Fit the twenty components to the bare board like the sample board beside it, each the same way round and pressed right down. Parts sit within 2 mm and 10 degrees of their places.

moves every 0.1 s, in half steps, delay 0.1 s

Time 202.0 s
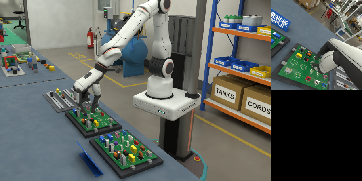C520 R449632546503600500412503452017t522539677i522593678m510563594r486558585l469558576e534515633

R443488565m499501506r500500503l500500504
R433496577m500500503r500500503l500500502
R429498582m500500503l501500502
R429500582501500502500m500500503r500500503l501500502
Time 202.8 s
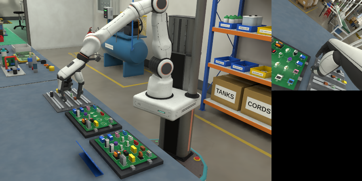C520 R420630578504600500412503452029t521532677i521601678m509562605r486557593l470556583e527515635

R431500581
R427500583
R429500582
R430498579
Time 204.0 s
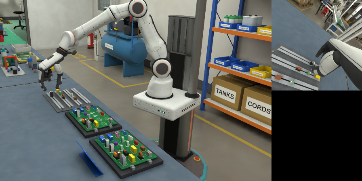C520 R386633615502600499412502452028t521532677i521601678m509562605r486557594l469556584e504522639

hold
hold
hold
hold
hold
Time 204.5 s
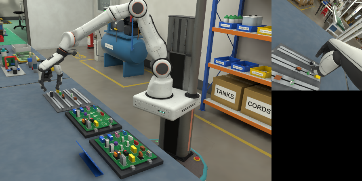C520 R386633615502600500412502452028t521532677i521601678m509562605r486557594l469556584e504522639

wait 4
R502510499500496500500t500505500i500496500
R502524499500494500500
R503530501i500496500
R503524501t500504500i500496500
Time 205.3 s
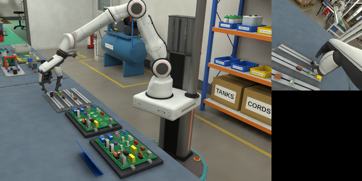C520 R386637615502600500414502450022t522536677i522598678m509562605r486557594l469556584e502523639

R503514501t500504500i500496500
Ri500496500
Rt500504500i500496500l501500500
Rt500504500i500496500
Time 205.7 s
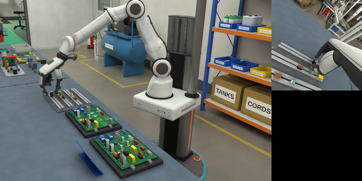C520 R386639615502600500413502450016t522540677i522594678m509562605r486557594l469556584e501523639

Rt500504500i500495500
Rt500504500i500495500
Rt500504500i500495500
R503498501t499504500i500495500
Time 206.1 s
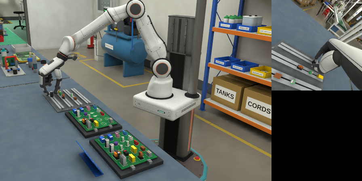C520 R386639615502600500413502450008t522546677i522588678m509562605r486557594l470556584e501523639

Rt499504500i500495500
Rt499504500i500495500
Rt500499500i500499500
Rt501507498i501492498m500500499r500500499l500500499
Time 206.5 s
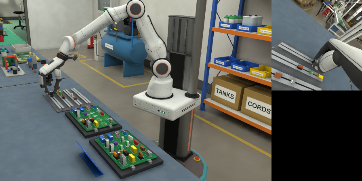C520 R386639615502600500413502450004t521548677i522585679m509562605r486557594l470556584e501523639

Rt502516495i503484494m500500496r500500496l500500496
Rt503523492i504479492m500500495l501501496
Rm500500495r500500496l501501496
Ri503479492m500500495r500500496l501501496
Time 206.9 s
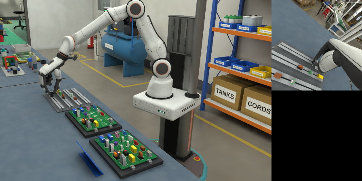C520 R386639615502600500413502450001t521550676i524583678m509562600r486557590l470556580e501523639

Rm500500496r500500496
Rm500500496r500501496l500501497
Rm500500496r500501496l500501497
R503496501
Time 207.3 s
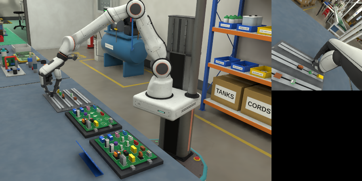C520 R386639615502600500413502450001t521550676i523583678m509562595r486558585l470558576e501523639

R502490499m500500496r500501496l500501497
R505478497500504500500m500500496
R510460490500512500500
R515454482500520500500m500501497r499502498l500501499
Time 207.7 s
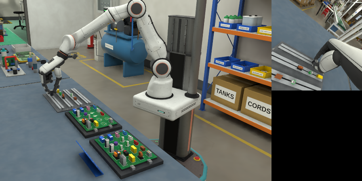C520 R387635614502600499411501454002t521550676i523583678m509562591r486559581l469559573e505522639

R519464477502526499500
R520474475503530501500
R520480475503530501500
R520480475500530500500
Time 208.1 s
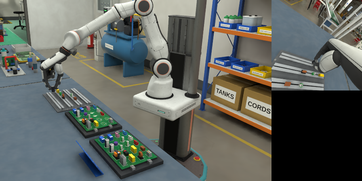C520 R391629609502600500404501473002t521550676i523583678m509563589r486560580l469560572e513519636

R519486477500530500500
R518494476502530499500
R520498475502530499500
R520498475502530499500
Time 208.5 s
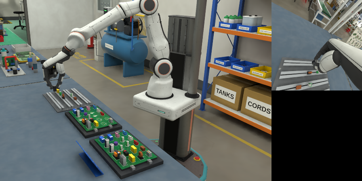C520 R395627604502600500400502496000t522557674i524575675m509563589r486560580l469560572e518517634

R518496476500530500500
R521498472500534500500t501513496m500501500r500501499
R528500464502542499500t499494503i499507503m499498517r500497514l501496512
R533500456502552499500t499497503i499505503
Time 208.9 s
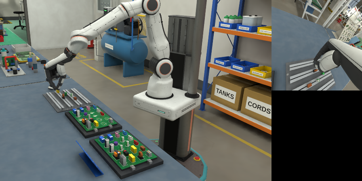C520 R400627598501600500402501522000t522558674i524575676m509563592r486559582l469558575e519517631

R537500451502560499500t499498503l501497510
R540500445502568499500t500503501i500499501m500501504
R541500447502566499500t500505500i500496500
R527502466501538497500i500496500
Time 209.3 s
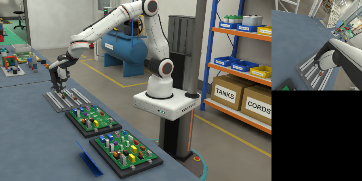C520 R408626587499600500424499565000t521557677i523578678m509562606r486557594l470555585e515520623

R508502491501510497500t500503499i500498499
Rt501512496i502489496m500500497r500500497l501501498
Rt501506498i501495498m500499495r500500496l501501496
R501498502500500500500t500504499i500497499m500500497r500500497l501500497
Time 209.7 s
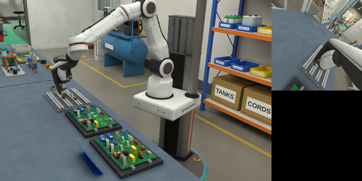C520 R408626585500600501427500568000t521559676i523576678m509562603r486557591l470556582e514520621

R498498505t500498500i500501500m500500499l501500499
R497498511503498498500t500488500i499510500m500500502r500500502l500499502
R488500528508492493500t500483500i498515500m500500503r500500503
R477500545512486489500t500484500i498514500m500500503r500500503l500500503
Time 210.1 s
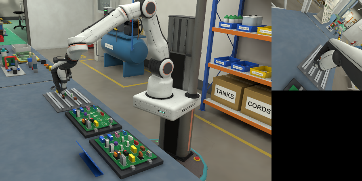C520 R407626588502600504425499566002t521549677i523584678m509561604r486557592l470555583e513521621

R467500563519482485500t500491500
R458498577524478482500
R456500585526476481500
R455500587530476483500
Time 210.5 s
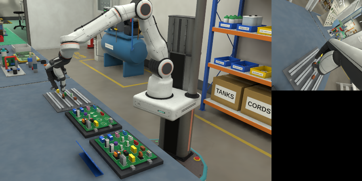C520 R399627605514597521415501553015t521541677i522591678m509562606r486557594l470556585e506523622

R457500586531476485500
R457502586532474487500i500501500m499500500
R459504585533474488500
R459510585534474490500
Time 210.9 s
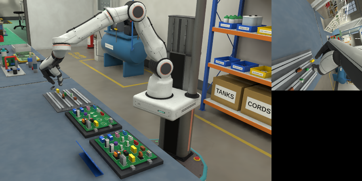C520 R390627625519587545407501536015t521540677i522591678m508562606r486557594l470556585e499527623

R459522585532474491500i500501500
R460532587533474493500
R464540583534476495500t500501500i501501500m499500500
R467542576530478497500
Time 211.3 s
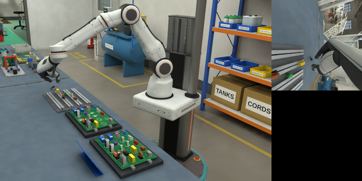C520 R380633645514572568402502519015t521540677i523591678m508562606r486557594l470556585e491531625

R475538558524482498500
R483530539517486502500m499500500
R491524521510490501500
R498516508i500501501m498500499
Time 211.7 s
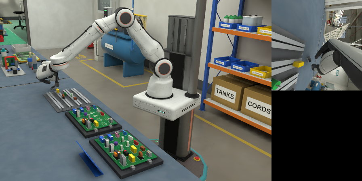C520 R375639655508563578400502509014t521541677i524592678m507562606r486557594l470556585e486534626

R501508502i501501501m499500499
R502502499501500502500
R502498499i502501500
Rm499499500
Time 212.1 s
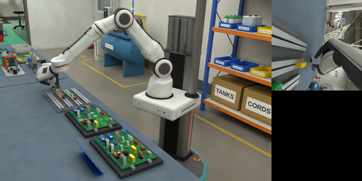C520 R375641655508562578400501509015t521541677i525592679m506562605r486557594l470556585e485535626

R503498501
hold
Rm499500500
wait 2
R500504500
R500512500i501500500m499500500
R500514500
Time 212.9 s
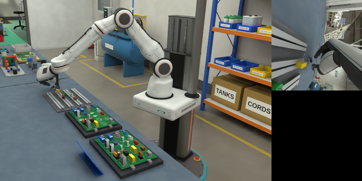C520 R375642655508562578400501509015t521541677i527592678m505562606r486557594l470556585e484536626

R503512501
R503512501m499500500
R503512501
R502508499
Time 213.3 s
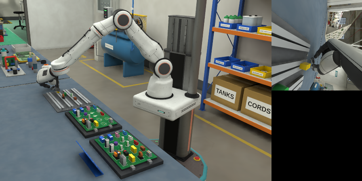C520 R375645655508562578400501509015t521541677i528592678m504562606r486557594l470556585e483537626

R502506499m499500500
hold
Rm498500500
R503506501i499501500
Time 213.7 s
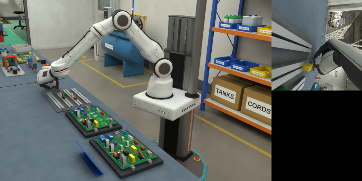C520 R375645655507562578400500509014t521541677i528591678m503562606r486557594l470556585e483537626

Rm498500500
Rm498500500
Ri498502500
Rt500503500i499503500
Rt500505500i501500500
Ri502501500
Rt500504500
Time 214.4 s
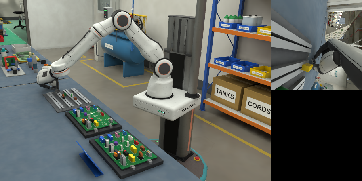C520 R375645655507562578400500509010t521545677i529591678m502562605r486557594l470556585e483537626

Rt500504500
Rt500504500i500502501
Rt500504500i500507501
Rt500504500
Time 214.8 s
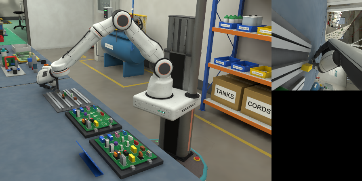C520 R375645655507562578400500509005t522550677i529591678m502561605r486557594l470556585e483537626

Rt499504500
Rt499504500i500507501
Rt500504500i501508501
Rt500504500i500508501
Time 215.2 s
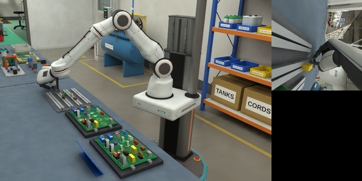C520 R375645655507562578400500509001t521555677i529593677m502561605r486557594l470556585e483537626

R502506499t500504500i500508501
Rt500504500i500508501
Rt501502499i501504501m499500500
Rt501506497i502498500m499500497r500501497l500500497
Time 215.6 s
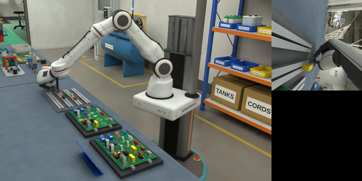C520 R375645655507562578400500509000t521559677i529595677m501561605r486557594l470556585e483537625

Rt501511495i500492498m501499495r500500496l501500496
Rt501511496i499492498m503499495r500500496
Rt501509497i498492498m504499495r500500496l501501496
Ri498492498m503500495r500501496
